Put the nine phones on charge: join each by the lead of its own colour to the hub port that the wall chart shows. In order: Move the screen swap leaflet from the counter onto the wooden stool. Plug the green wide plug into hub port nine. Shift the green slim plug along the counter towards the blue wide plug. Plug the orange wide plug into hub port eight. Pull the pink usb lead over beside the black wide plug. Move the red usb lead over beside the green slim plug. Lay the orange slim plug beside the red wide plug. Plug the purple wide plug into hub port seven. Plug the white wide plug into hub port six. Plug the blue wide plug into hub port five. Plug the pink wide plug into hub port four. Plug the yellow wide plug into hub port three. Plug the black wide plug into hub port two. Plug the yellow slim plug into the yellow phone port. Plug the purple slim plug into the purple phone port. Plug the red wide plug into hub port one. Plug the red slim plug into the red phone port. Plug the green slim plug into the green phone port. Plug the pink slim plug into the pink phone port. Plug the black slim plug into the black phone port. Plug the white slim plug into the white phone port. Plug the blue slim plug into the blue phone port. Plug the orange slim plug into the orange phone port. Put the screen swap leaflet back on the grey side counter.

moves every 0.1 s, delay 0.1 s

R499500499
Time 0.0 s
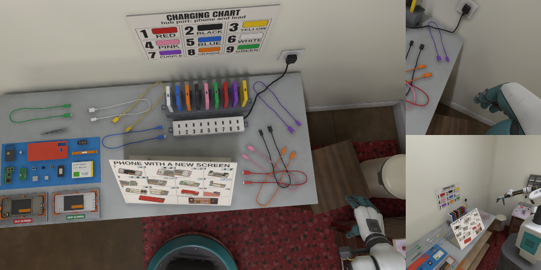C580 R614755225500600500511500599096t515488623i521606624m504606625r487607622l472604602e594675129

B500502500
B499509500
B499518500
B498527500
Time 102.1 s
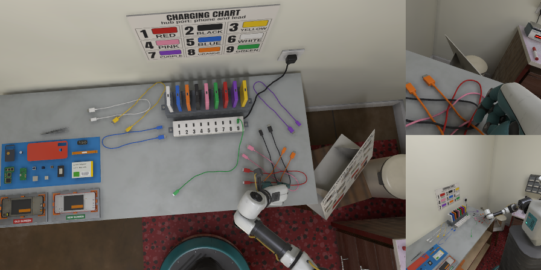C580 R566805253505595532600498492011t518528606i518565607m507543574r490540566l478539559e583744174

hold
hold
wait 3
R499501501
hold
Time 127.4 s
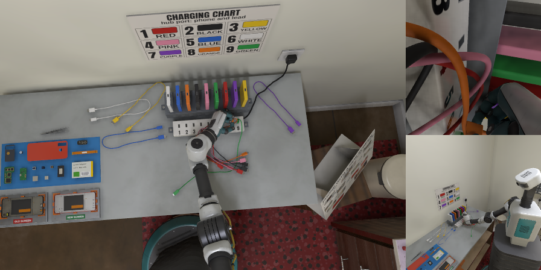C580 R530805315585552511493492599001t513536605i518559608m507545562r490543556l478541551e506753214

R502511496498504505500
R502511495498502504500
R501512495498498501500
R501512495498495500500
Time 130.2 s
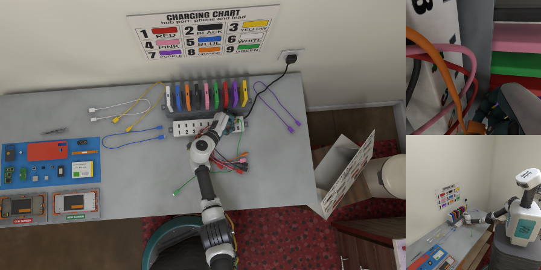C580 R530807315578561513493488599000t512537603i518560608m507545562r490543556l478541551e509756211

hold
hold
R500507497
R499500499t508519490
R499499500t507514493i504482489m500499503r500499502l500499501
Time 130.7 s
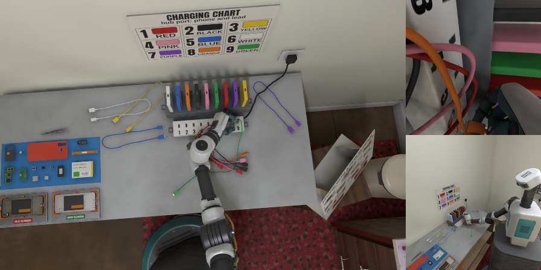C580 R530807315578561513493488599001t513537604i518560608m507545562r490543556l478541551e509756211

Rt505502500i501495496m500498507r500498506l501498505
Rt504495501i500504499m500500508r500499506l501497506
Rt504494502i500505500m499501507r500498508l501499507
Rt503494502i499505500m499500506r500499505
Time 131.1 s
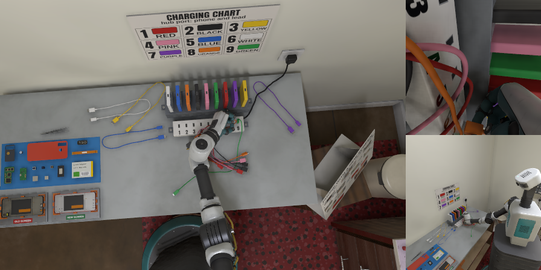C580 R530806315579561511493491599003t515534605i518561607m507543568r490541561l479539555e508756211

Rt502495501i499505500m500499504r500499503
Rm500500503r500500501
R500500500m500500502
R499495501499500497500i500503501
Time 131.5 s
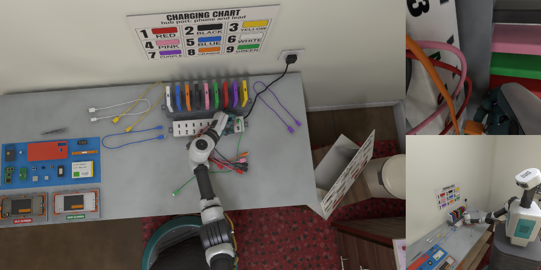C580 R530806314579561511493491599011t518528606i518564607m506543574r490540565l479539559e508756210

R498489502499501495500
R498487502499501493500t500500501i500500501m500501501
R498488502500501493500t499502500i500499500
R498492501500501495500m500501500
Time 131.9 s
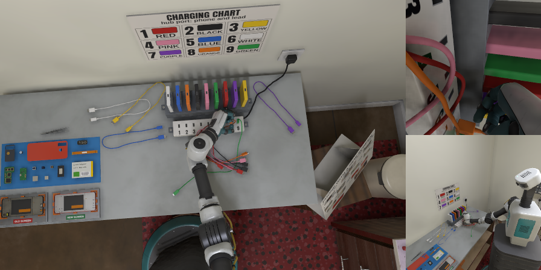C580 R530803315582556510493492599012t519527607i518566608m506543575r490540566l479539559e507756211

R498496501m500500499
Ri499501500
Rt500504500i500496501
Rt500504500i500495500
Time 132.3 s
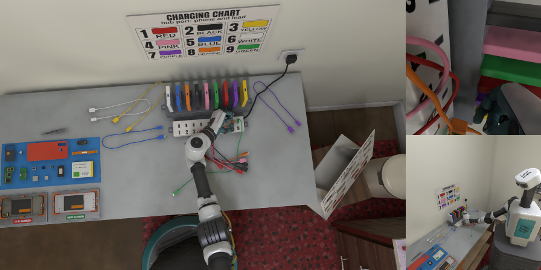C580 R529801315585552509493493600010t518529607i518564608m506544574r490540566l479539559e506755212

Rt500504500i501495500
Rt500503500i501494500
Ri501495500
Rt500502500i501495500
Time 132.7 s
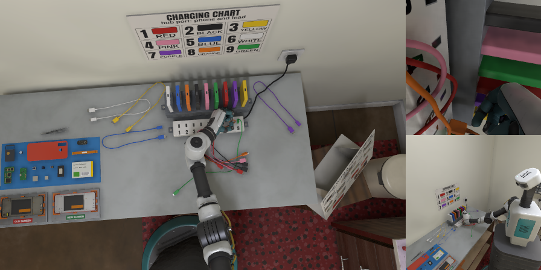C580 R529801316585552509494493600002t518534607i519558608m506544574r490540566l479539559e506754212

Rt500502500i501495500
Rt500503500
Rt500503500i500495499
Rt500504499i500495498
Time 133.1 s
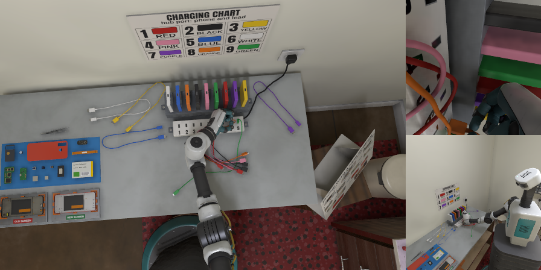C580 R529801315585552509494493600000t518536607i520552609m506544574r490540566l479539559e506754212

Rt500505499
Rt500505499i500499499
Rt500505497i501495497
Rt502513491i503487490m500500497r500500498l500500498
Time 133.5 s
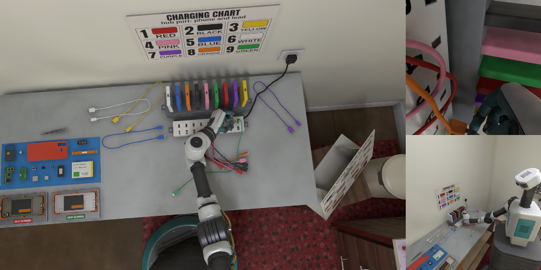C580 R529801315585552509494493600000t517538607i519551609m506544574r490540566l479539559e506754212

Rt503521485i505480484r500500497
Rt504523483i505480482m500500497l501500497
Rt504522484i505480483m500500497r500500497
Rm500500497r500500497l501501498
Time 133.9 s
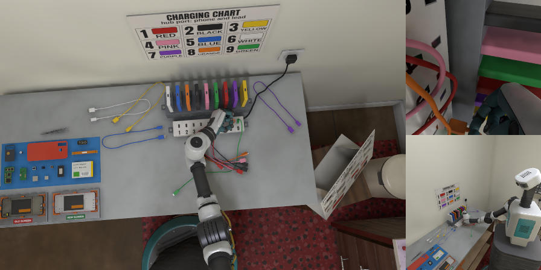C580 R529801315585552509494493600000t517540606i520550607m506544571r490540563l479539557e506754212

Rm500500497l500500498
R499501499m500500497r500500497l500500498
Rm500500497l500500498
R499502499m500500497r500501497l500501498
Rm500500497l500501498
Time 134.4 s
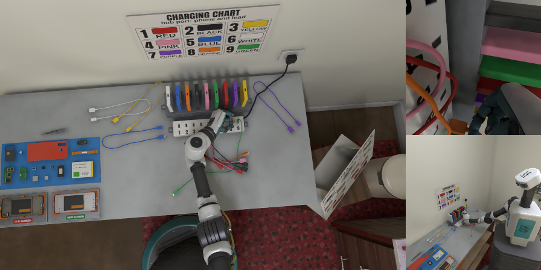C580 R529801315585552509494493600000t517540606i520550607m506544566r490540559l479540553e506754212

R500504499r500501498
R500506498m500501498r500501499l500501499
R501507498l500501499
R501509497499500500500r500501499
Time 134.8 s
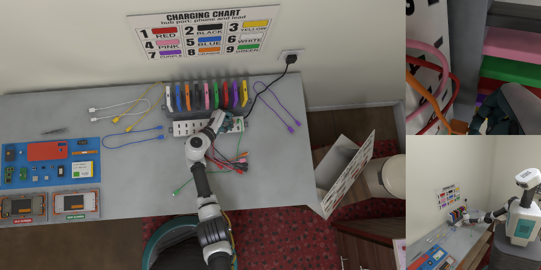C580 R529801315585552510494492599000t517540606i519550607m507544563r490541557l478541552e506754213

R501512496r499501499
R501514496r499501499
R501513496
R502515495
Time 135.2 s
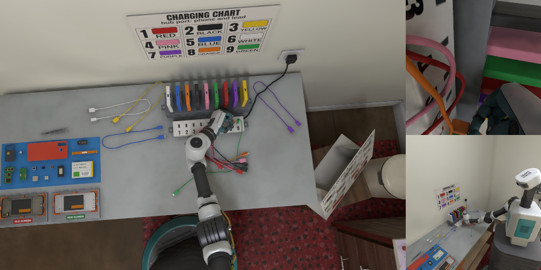C580 R529802315585552510493492599000t517540606i520550607m507545563r490542556l478542551e506754213

R502515495498500500500r500501500
hold
hold
R500507498
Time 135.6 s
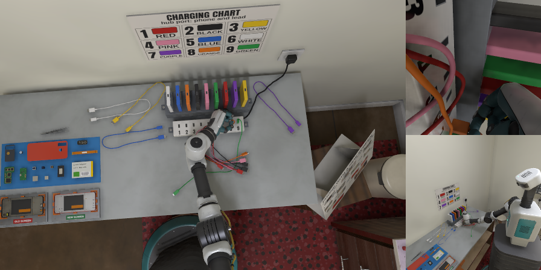C580 R529802315585553510493492599000t517540605i520550607m507545563r490543556l478542551e506754213

R499500499t504521485i505480484
R499498500t503515490i503487490m500500502r500499502l500499501
Rt501502498i500501498m500500504r500499503l501498505
Rt500493502i498511501m500497508r500498508
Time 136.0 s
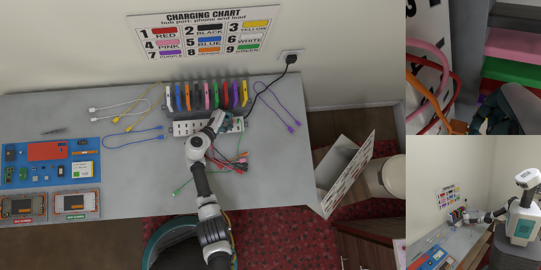C580 R529802316584553509493494600000t517540606i520550607m507545564r490542557l478541552e506754213

Rt500491501i498513501m500499509r500498507l501499506
Rt501492501i498512501
Ri500504500r500499503l501499502
Rt501499500m500500502r500500502l500500502
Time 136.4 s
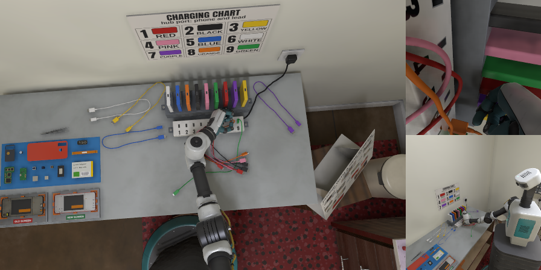C580 R529802315585553509493494600007t518531606i518562607m507544573r490540565l479539558e506754213

R499499500t500501500i500500501
R495496500
R490491499
R488485497
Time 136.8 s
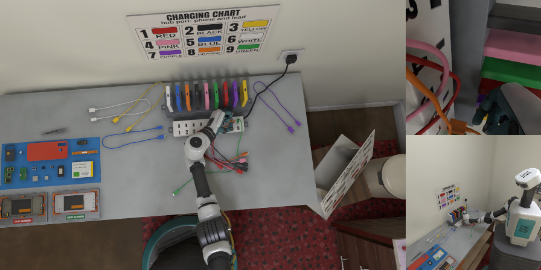C580 R527800315585553509493494600006t518532606i518562608m507543574r490540566l478539560e505754212

R489480495t500496500i499505500
R489474493
R487469491i500503500
R488469490501501502500t500499500
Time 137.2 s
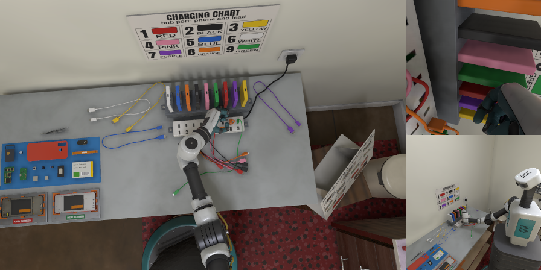C580 R523791313585553509493494600011t518529606i517566608m507543575r490540566l478539560e504756210

R492472489503502505500
R504482485506504514500
R516491481508505523500
R529500479510506528500
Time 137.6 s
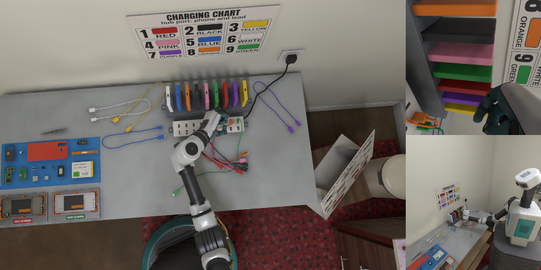C580 R523782307573567510500485599012t518528606i518566608m507543575r490540566l478539560e508762202

R536505478511507531500
R540509477510507533500
R541511476508506533500
R540514475507507533500
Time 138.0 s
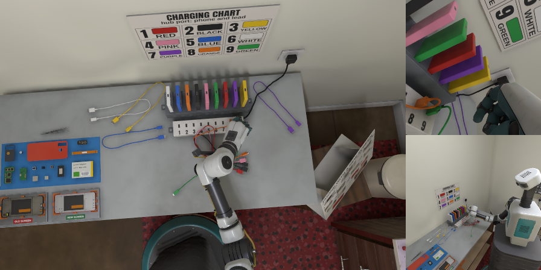C580 R536785299542589516516475595011t518528606i518566608m507543575r490540566l478539560e526766194

R539516474506507533500
R533521474503507534500
R527525473501506534500
R520526474499506531500
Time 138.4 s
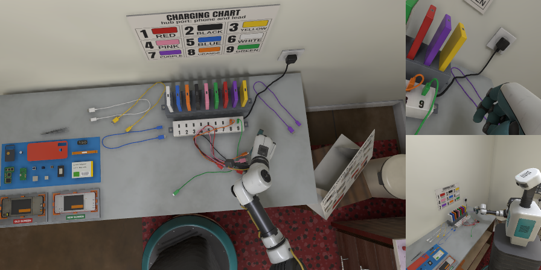C580 R550793289498598521536481591011t518528606i518566608m507543575r490540566l478539560e563756180

R514522477499505526500
R510517483499504519500
R506512489499502512500
R502507494499501506500
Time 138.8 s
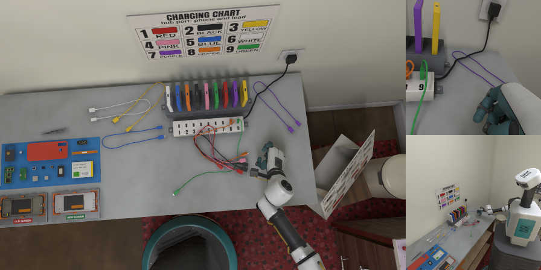C580 R554802279465591522546496589011t518528606i518566608m507543575r490540566l478539560e583737172

hold
hold
hold
R489497500500502498500t500502499i500497499
R477492499500505497500t500508497i501492496m500500498r500500498l501500498
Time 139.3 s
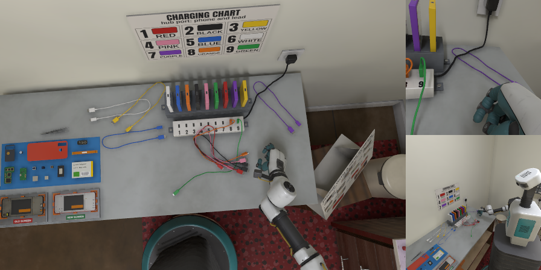C580 R555802279464591521546498589011t518528606i518566608m507543575r490540566l478539560e584737172

R463487497500507495500t500503499i500496498m500500499r500500499l501500499
R453486496499509494500t501509497i501492497m500500497r500500498l500500498
R449490496498510494500t500498501i500500501m500500501r500500501l500500501
R448496497496510495500t501504499i501496499m500500499r500500498l500500499
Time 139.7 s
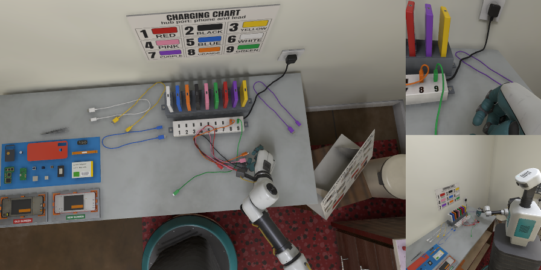C580 R541797278472593524554495584003t518534604i518560605m507543573r490540565l479539559e572751170

R451504500495510496500t499495503i499505503m499500502r500500501l500500501
R458513506494509496500r500500501
R469520509495506497500t499496502
R483521507497503498500
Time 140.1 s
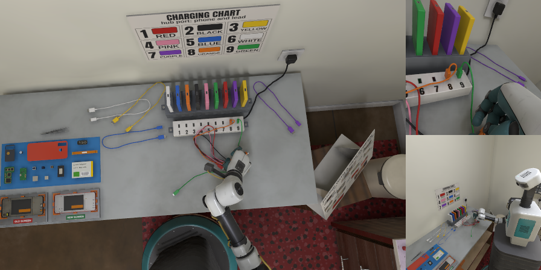C580 R522798279481596521566496575004t518533606i518561607m506543574r490540565l478539559e537771173

R493518503
hold
R499503500
hold
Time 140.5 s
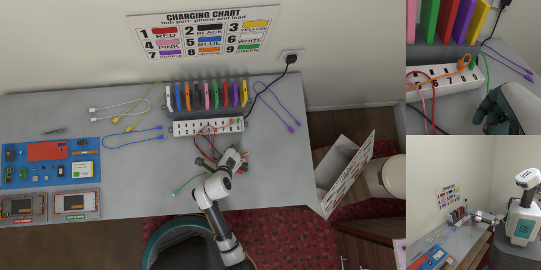C580 R518805281483597519568497574007t517531607i518563608m506543574r490540566l478539559e528772175

hold
R497511503500502500500
R494521506501504500500
R492527507501505500500
R492525506500504500500
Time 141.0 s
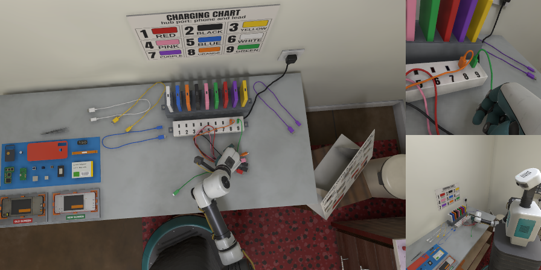C580 R517809282484597520570497572007t517531607i518563608m506543574r490540566l478539559e526772176

R494521505500503500500
R496516504
R498512502
R498508501
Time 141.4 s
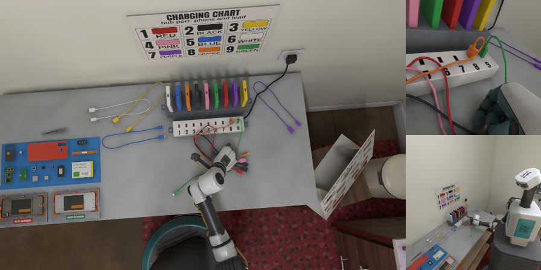C580 R515818285485597521573497569007t517531607i518563608m506543574r490540566l478539559e521772179

hold
R499505500t501505500i500495500
R499505500500500500500
Ri501495500
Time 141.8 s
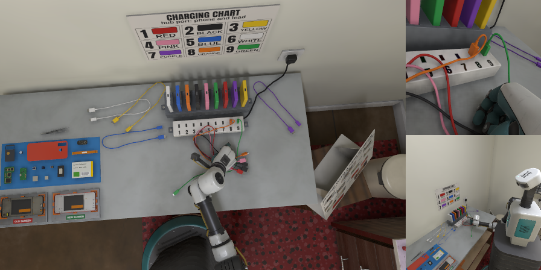C580 R514819285484596521572497569006t516532606i518562608m506543574r490540566l478539559e520772179

Rt501499500i501494499
hold
Ri500495499
Ri500495500
